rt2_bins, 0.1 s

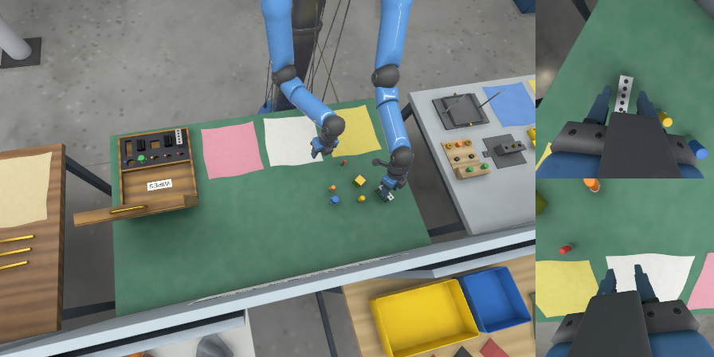R 500 -61 112, 0 0 -100, 13 -99 0, 35. L 704 210 73, 30 15 -94, 43 -90 -1, 48. Base. Camera 933 -443 1166, -32 13 -94, 19 98 7

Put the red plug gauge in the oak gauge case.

0 128 128 128 128 128 128 160 128 128 126 128 128 128 125 128 128 128
